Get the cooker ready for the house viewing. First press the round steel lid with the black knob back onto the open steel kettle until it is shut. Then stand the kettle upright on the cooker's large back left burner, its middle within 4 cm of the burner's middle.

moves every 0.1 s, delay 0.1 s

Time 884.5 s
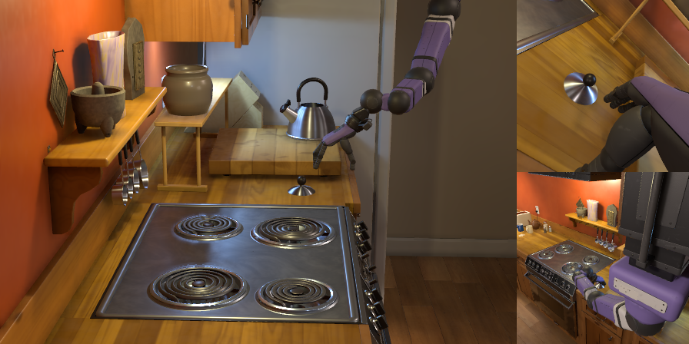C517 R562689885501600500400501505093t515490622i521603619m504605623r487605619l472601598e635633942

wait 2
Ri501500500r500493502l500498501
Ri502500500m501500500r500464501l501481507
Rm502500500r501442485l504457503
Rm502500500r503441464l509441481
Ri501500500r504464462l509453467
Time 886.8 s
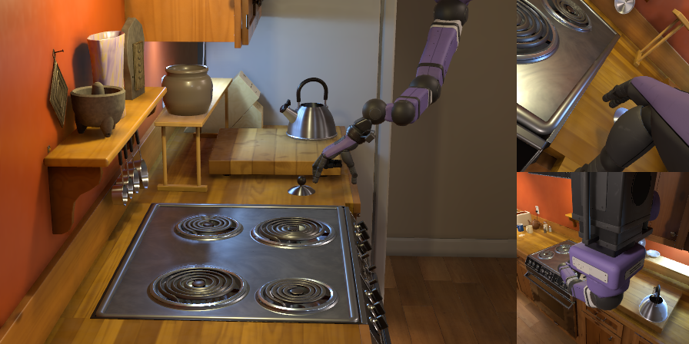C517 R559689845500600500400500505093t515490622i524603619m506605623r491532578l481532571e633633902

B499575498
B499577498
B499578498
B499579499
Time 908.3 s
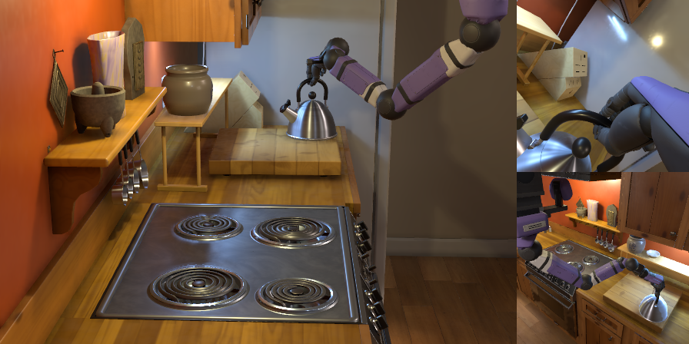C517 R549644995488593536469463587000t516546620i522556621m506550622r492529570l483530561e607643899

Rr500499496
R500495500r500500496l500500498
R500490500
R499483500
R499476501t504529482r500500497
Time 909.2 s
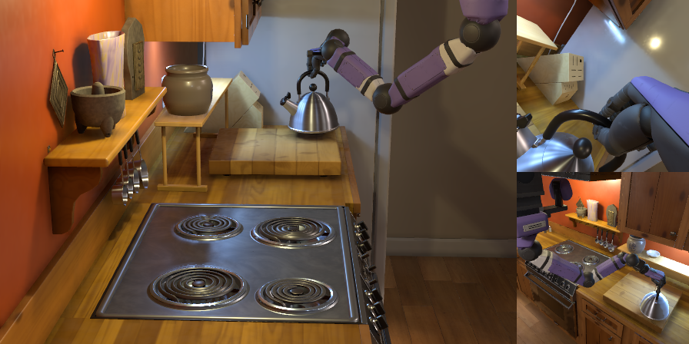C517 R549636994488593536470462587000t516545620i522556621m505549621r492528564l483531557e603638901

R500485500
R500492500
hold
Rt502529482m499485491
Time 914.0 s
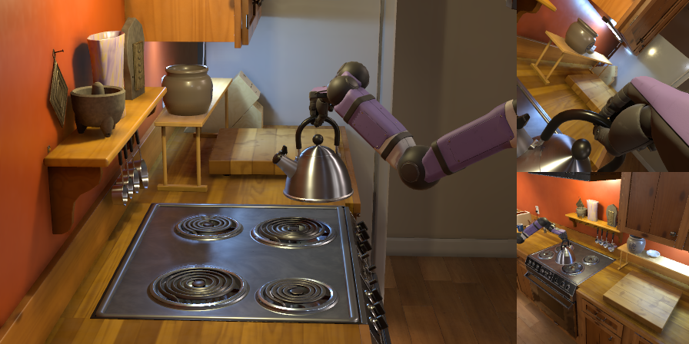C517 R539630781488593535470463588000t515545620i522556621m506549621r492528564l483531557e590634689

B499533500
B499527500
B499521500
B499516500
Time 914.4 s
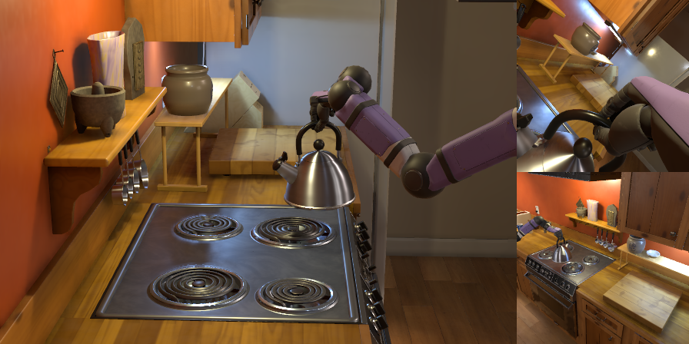C517 R539631768488593535470463588000t515545620i522556621m506549621r492528564l483531557e589634675

B500511500
hold
Rt499528484
hold
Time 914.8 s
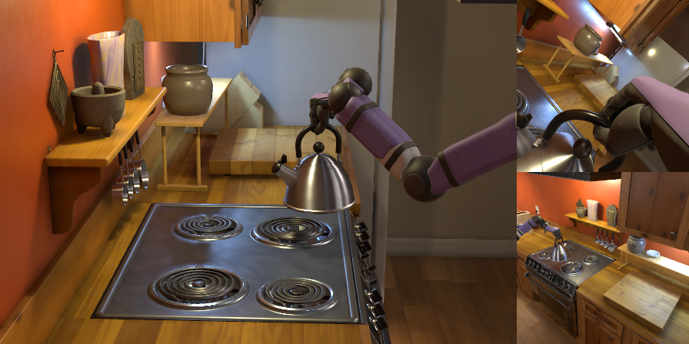C517 R538630763488593535470463588000t515545620i522556621m506549621r492528564l483531557e589634670

hold
hold
R495496496500499500500
R490496491
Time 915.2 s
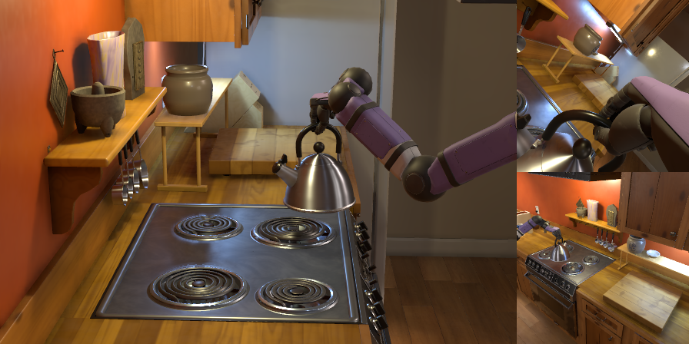C517 R538631763488593535470463588000t515545621i522555621m506549621r492528564l483531557e589634671

R483496485500498500500
R479496481500497500500
R474496475500496500500
R470496471500495500500
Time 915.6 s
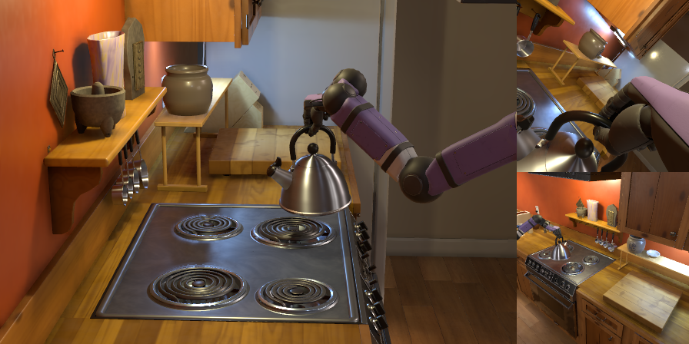C517 R533631758487593535468463587000t515545621i522555621m505548621r492528564l483531557e587634668

R465497467500495500500
R462498465500495500500
R459502462500494500500
R459505462500494500500
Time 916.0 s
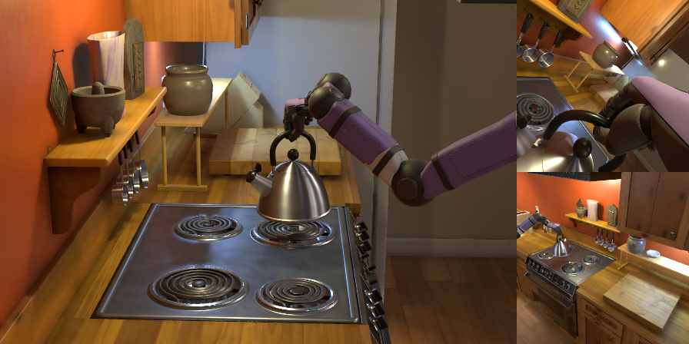C517 R519631745485593534462463585000t515545621i522555621m505549621r492528564l483531557e581633660

R459509461499494500500
R459509461500493501500
R459509462500493501500
R460510462500494501500
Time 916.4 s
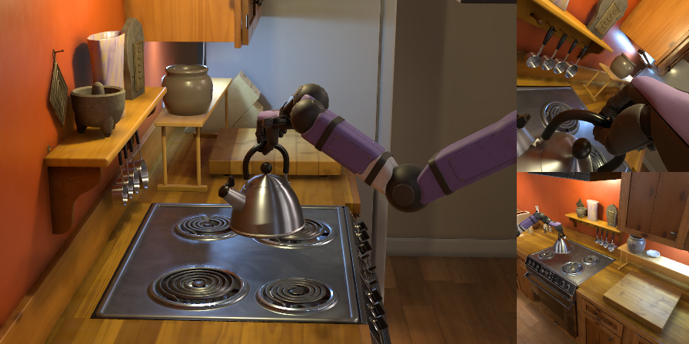C517 R503635729482593532454463581000t515545621i522555621m505549621r492528564l483531557e577634651

R459509462500494500500
R459509462500494500500
R460508463500494501500
R462508464500494501500
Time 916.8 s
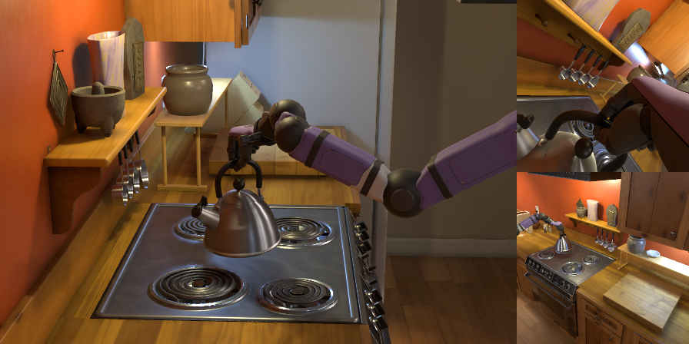C517 R487641714480593531448463577000t515545621i522555621m505548621r492528564l483531557e573633643

R467507468500494500500
R471506473500495500500
R478507481500497501500
R484512485500498501500
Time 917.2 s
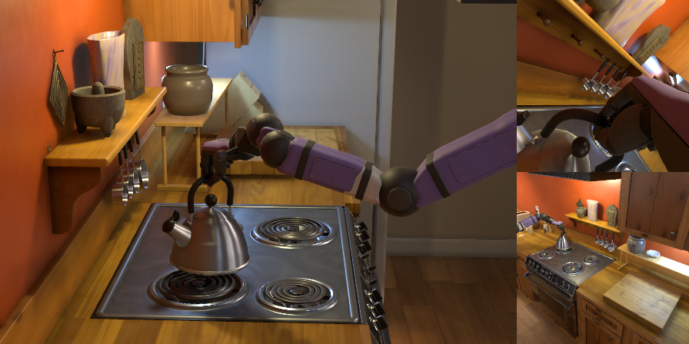C517 R473645700477593529442463573000t515545621i522555621m506549621r492528564l483531557e570630637

R490514491
R494513494
R497509498
R498507499
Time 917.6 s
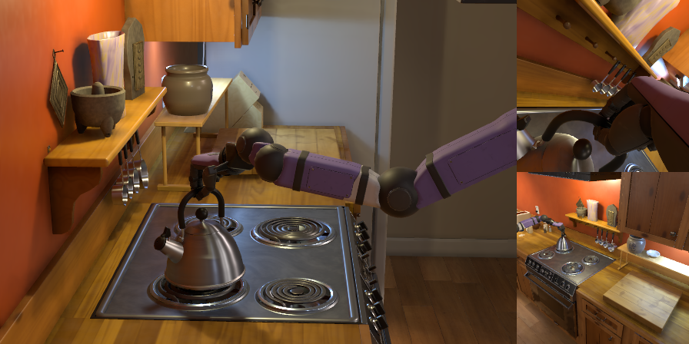C517 R468652696476593529441463572000t515545621i522555621m505549621r492528564l483531557e570630635

R499506501
R500506501
R500507500
R499508498t498528483i499488496m499487493
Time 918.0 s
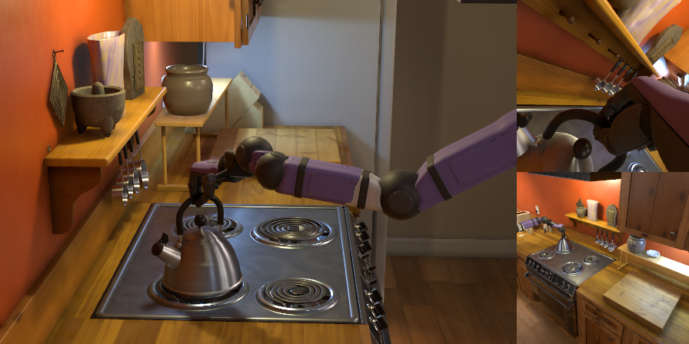C517 R468656696476593529442462572000t515545620i522556621m505548621r492528564l483531557e571632636

R500508498t505530481
Rt504527482m499487492
Rt504528482i497485494m499486491
Rt503527483m499486492
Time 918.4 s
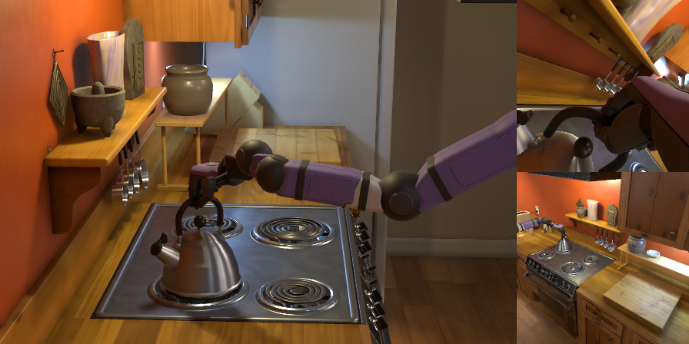C517 R468657696475592529442462572000t516549619i524557622m506547621r492528564l483531557e571632635

Ri497484494m499487493
R500496499500500500500
Rt502526483
R500497500
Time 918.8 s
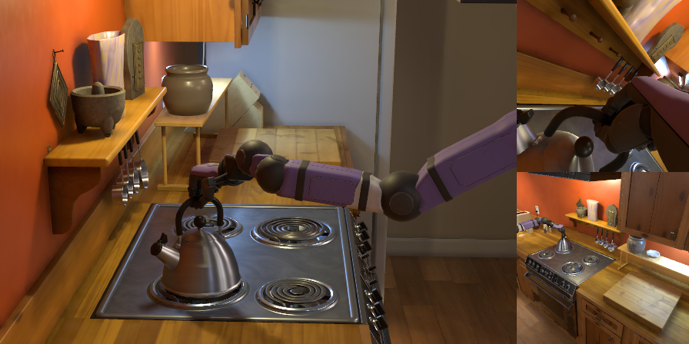C517 R468657696476593529442462572000t516549619i523557622m505547621r492528564l483531557e571632635

hold
R500496500
hold
hold
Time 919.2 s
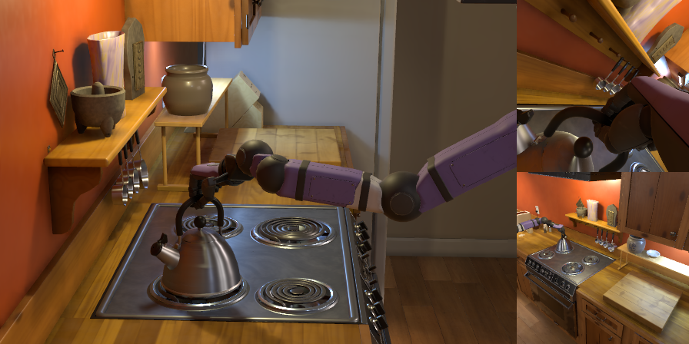C517 R468657696475592529442462572000t516549619i523557622m505547621r492528564l483531557e571632635

Rt501526483m499488493
Ri498485494m498489493
hold
Ri498486495
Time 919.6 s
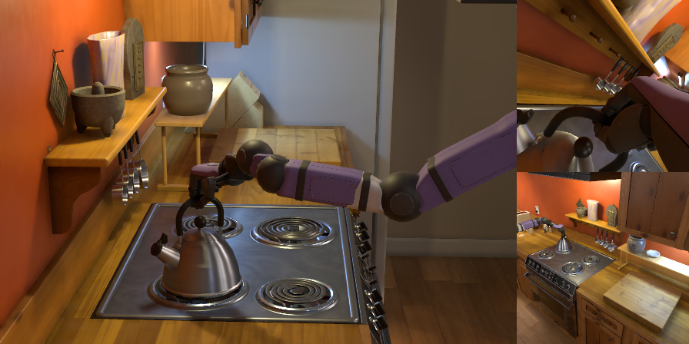C517 R468657696476592529442462572000t517549619i523556622m506547621r492528564l483531557e571632635

Rt500526482i498488495
Rm496489493
R499500500t499516490i498493498m496494497r500500499
Rt500501498i500502500m498500500r500500499
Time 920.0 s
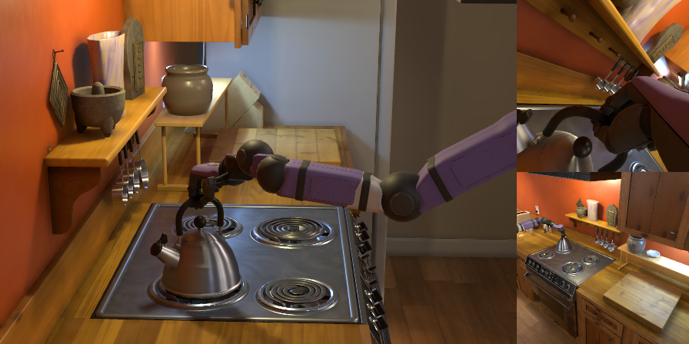C517 R468657696476592529442462572000t518548619i526556621m507547621r492528564l483531557e571632635

Rt501496500i500504501m500503501r499500500
R500499500t502495500i500505501m502505501r499500500
Rt501495500i500505501m502506500r500500499
Rt500493501i500506501m501508501r500500502l500500502
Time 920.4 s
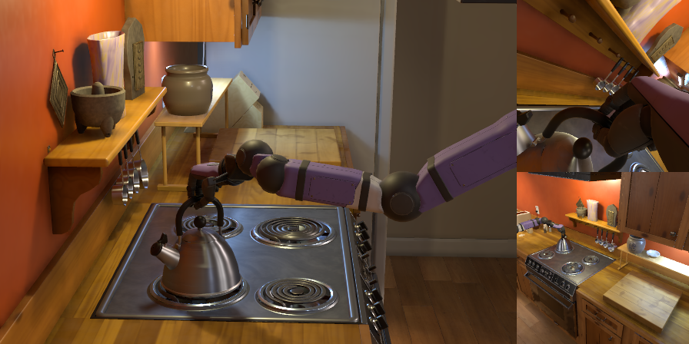C517 R468657696475592529442462572000t518545619i525560622m505549622r492528564l483531557e571632635

Rt498482502i499512500m502518501r500501505
Rt498479502i499515500m501522501r500501506l500501506
Rt498483502i499510500m500517500l500500508
Ri499503500r499502508l500501509
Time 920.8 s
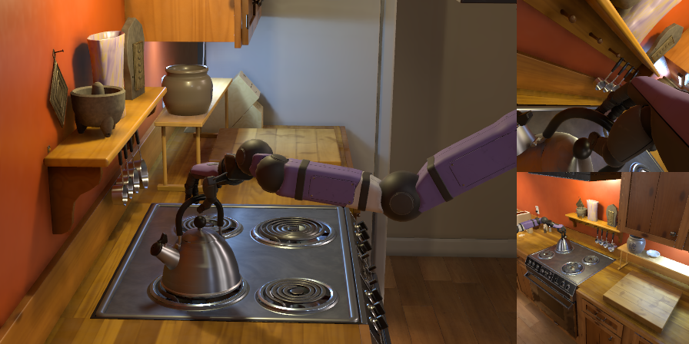C517 R468657696475592529442462572027t517528621i525573623m507567623r492529569l483531560e571632635

Rl500501507
Rt499499500r499501503l500502505
R501498499i500499500r500501502
R503494497500500499500m500499500
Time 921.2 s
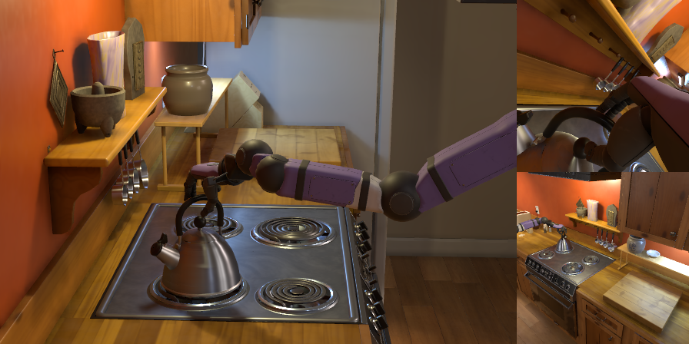C517 R468657696475592529442462572041t515520622i524576623m506576623r491531577l482532569e571632635

R508488493500500500500
R515480489501500502500l500500501
R526477486502500505500
R536478483504500508500
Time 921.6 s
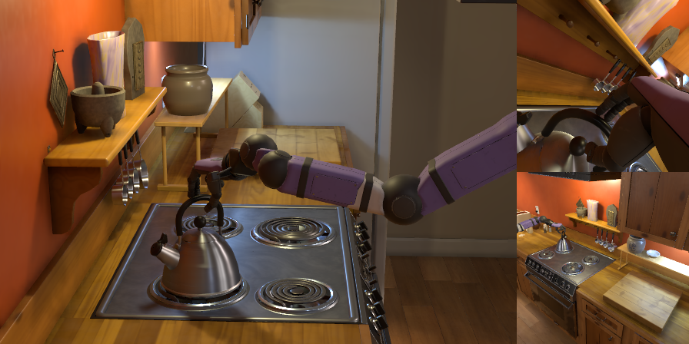C517 R471653693475592529442461572040t515520622i524575623m506575623r491532578l482532570e572635634

R542483482505500510500
R541487482505500511500
R535489486504500510500
R527493489503500507500
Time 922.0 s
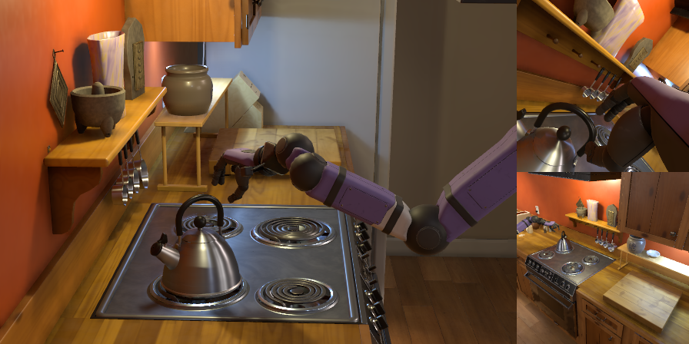C517 R485645686463586534447450569040t515520622i524575623m506575623r491532578l482532570e584649628

R518495493502501504500
R509497497501501502500
hold
hold
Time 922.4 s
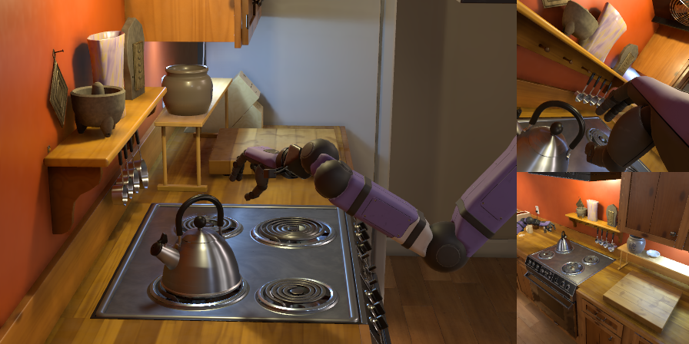C517 R493642683457582537452444568040t515520622i524575623m506575623r491532578l482532570e591655626

hold
hold
hold
hold
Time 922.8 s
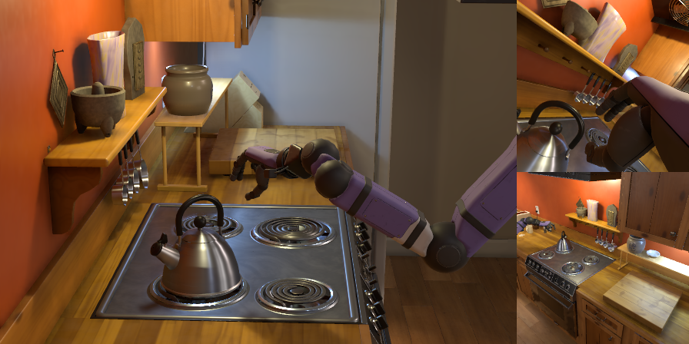C517 R493642683457582537452444568040t515520622i524575623m506575623r491532578l482532570e591655626

hold
hold
hold
hold
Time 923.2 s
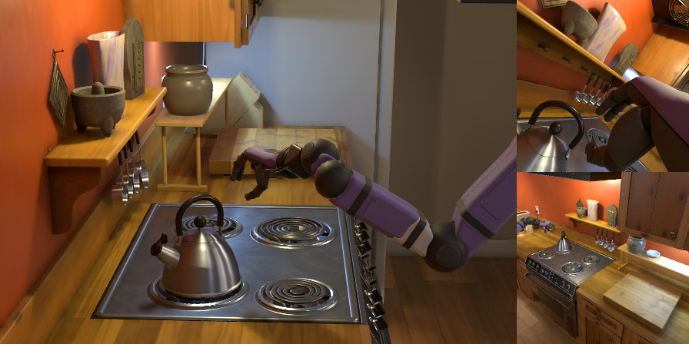C517 R493642683457582537452444568040t515520622i524575623m506575623r491532578l482532570e591655626

done
